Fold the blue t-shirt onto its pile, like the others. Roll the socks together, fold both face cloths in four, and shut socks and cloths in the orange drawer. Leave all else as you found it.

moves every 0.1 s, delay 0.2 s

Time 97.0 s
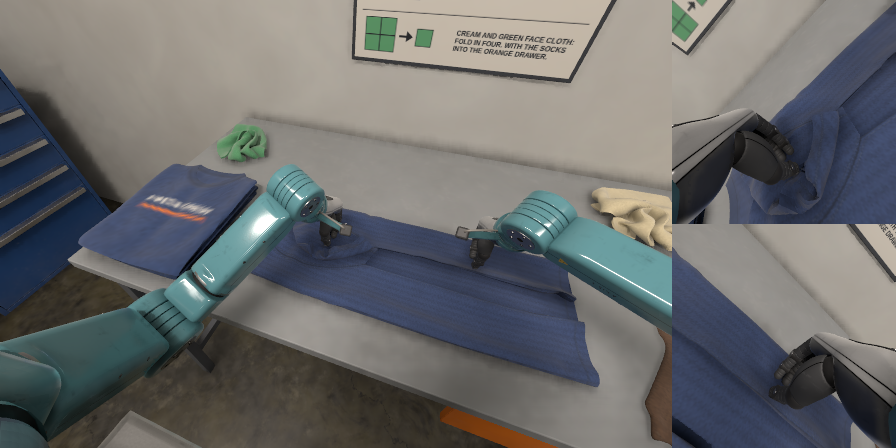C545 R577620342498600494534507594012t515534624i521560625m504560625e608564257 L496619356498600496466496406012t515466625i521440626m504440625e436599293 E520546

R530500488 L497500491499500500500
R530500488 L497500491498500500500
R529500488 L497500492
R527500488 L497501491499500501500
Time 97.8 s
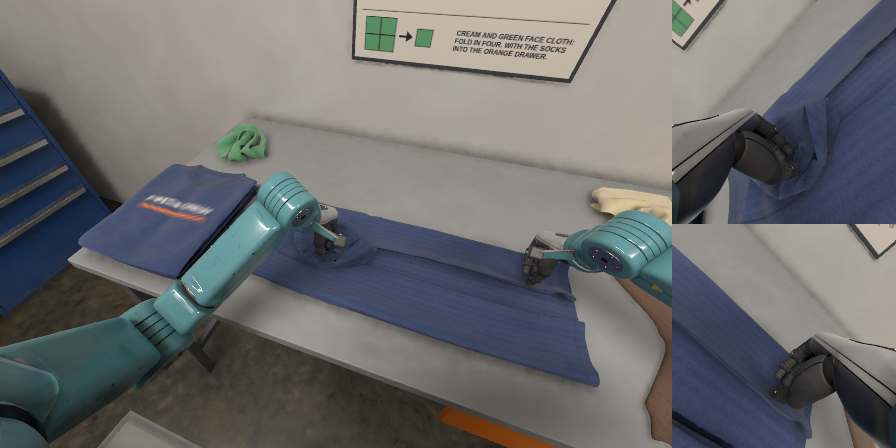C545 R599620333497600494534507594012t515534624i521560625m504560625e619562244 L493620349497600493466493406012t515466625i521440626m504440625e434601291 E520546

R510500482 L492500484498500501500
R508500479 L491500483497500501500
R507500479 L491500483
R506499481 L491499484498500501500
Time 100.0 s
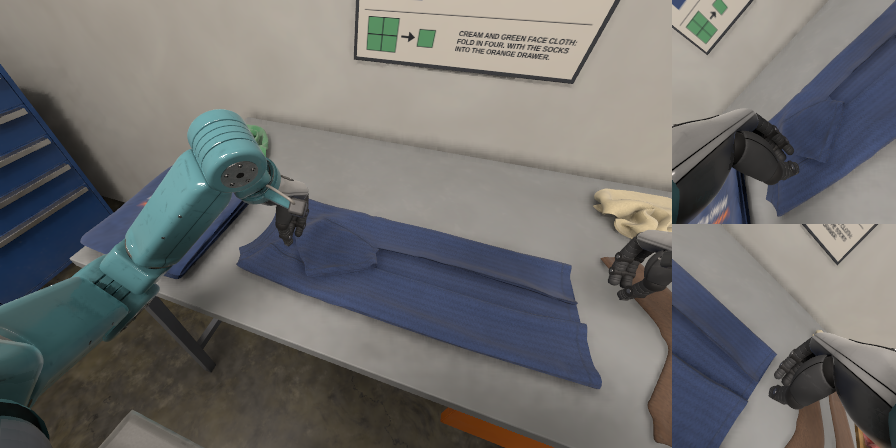C545 R614596310497600494536507593012t515534624i521560625m504561625e630549221 L482594336495599487465486407012t515466625i521440626m504440625e422588302 E521546

E620478
E638475
E642475
E634476
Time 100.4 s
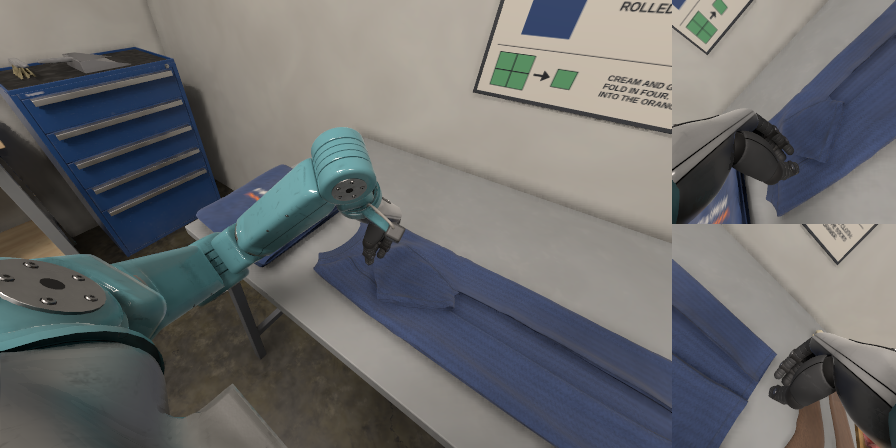C540 R638598247495600496575507566012t515534624i521560625m504561625e611551160 L534595332490599491426486434012t515466625i521440626m504440625e465590330 E549541

E613480
E582485
hold
hold
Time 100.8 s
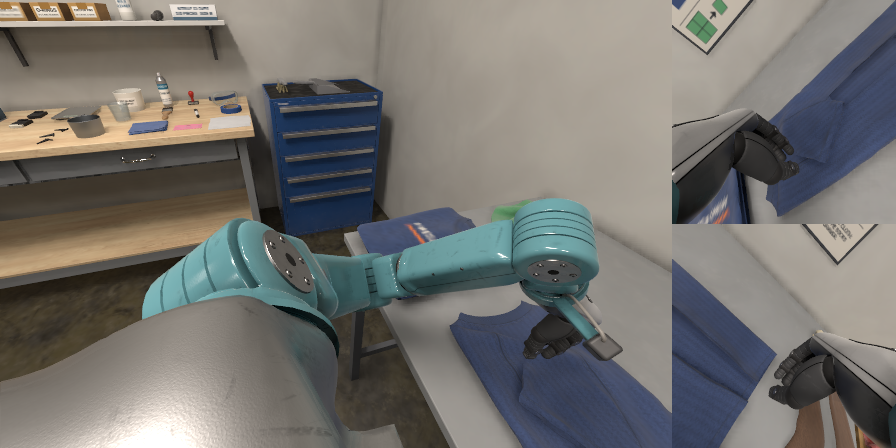C535 R629600175493600499598507519012t515534624i521560625m504561625e562553114 L581597300487599497403486480012t515466625i521440626m504440625e521592333 E579535

hold
hold
hold
hold
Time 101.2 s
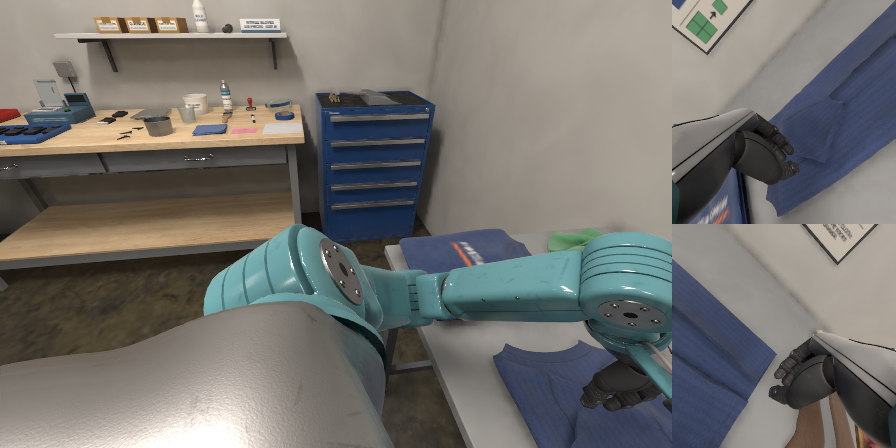C534 R625600166493600499599507512012t515534624i521560625m504561625e554553109 L586598294486599498402486487012t515466625i521440626m504440625e528592331 E583534

hold
B500500499
B500502493
B500505483
B500508472
B501511462
B501513452
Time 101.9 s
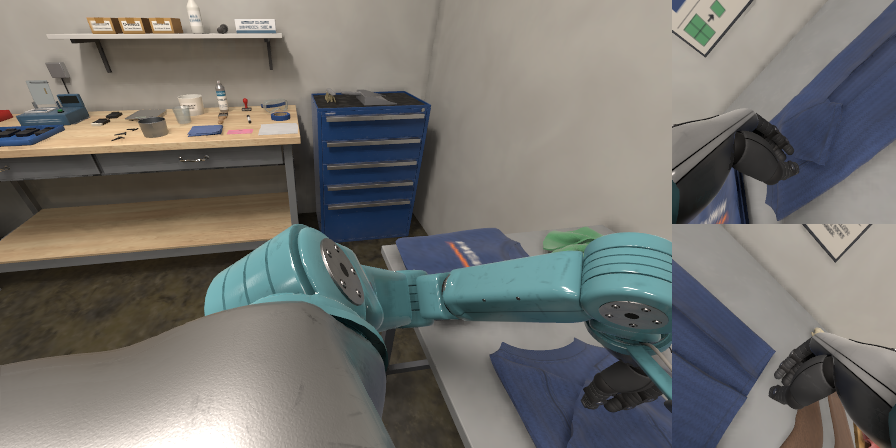C534 R625600166493600499599507512012t515534624i521560625m504561625e552553109 L586598294486599498402486487012t515466625i521440626m504440625e529592331 E583534

B501516444
B501518437
B501519431
B502520426
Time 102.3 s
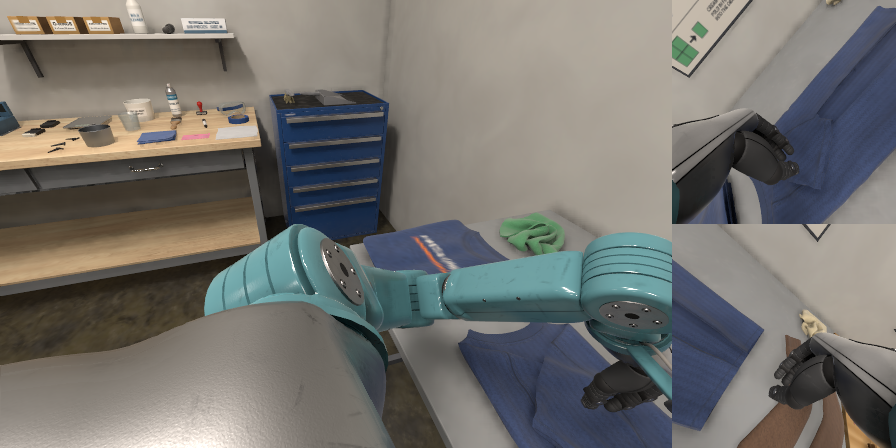C534 R625600166493600499599507512012t515534624i521560625m504561625e550554109 L586598294486599498402486487012t515466625i521440626m504440625e531592331 E583534

B502521423
B502522422
B501522422
B501521424
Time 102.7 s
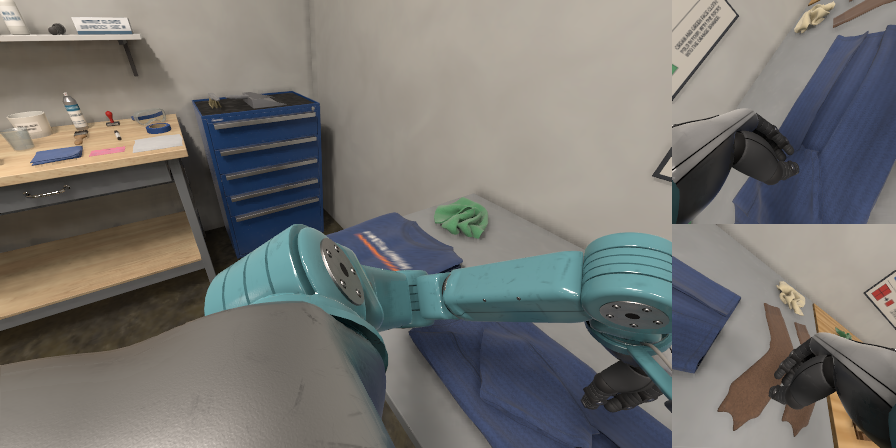C534 R625600166493600499599507512012t515534624i521560625m504561625e550553108 L586598294486599498402486487012t515466625i521440626m504440625e531592331 E583534

B502520427
L500500500 B502520431
B501518436
B501516444
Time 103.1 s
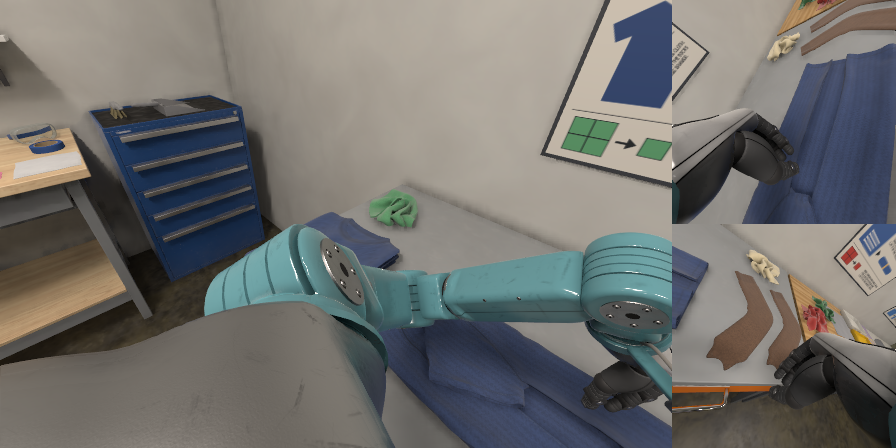C534 R625600166493600499599507512012t515534624i521560625m504561625e554554109 L586598294486599498402486487012t515466625i521440626m504440625e528592331 E583534

B501513452
B501510461
B500508471
B500505482
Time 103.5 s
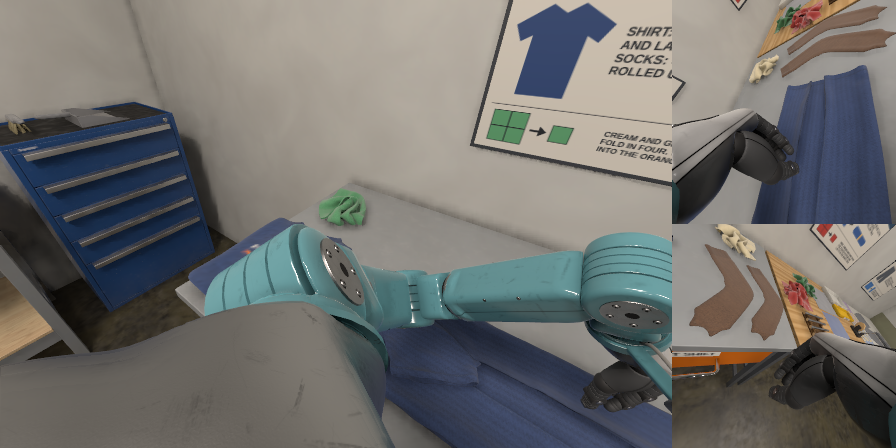C534 R625600166493600499599507512012t515534624i521560625m504561625e552553109 L586598294486599498402486487012t515466625i521440626m504440625e529592331 E583534

B500502492
hold
hold
hold
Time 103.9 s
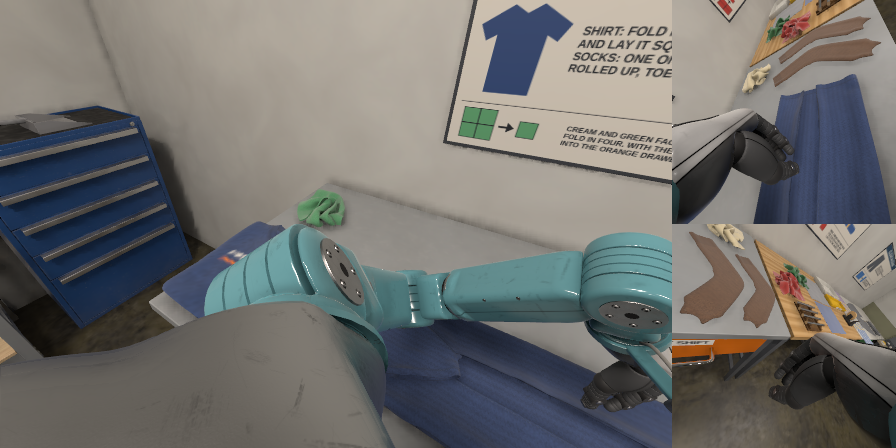C534 R625600166493600499599507512012t515534624i521560625m504561625e554553109 L586598294486599498402486487012t515466625i521440626m504440625e528592331 E583534

hold
E487502
E462505
E429509
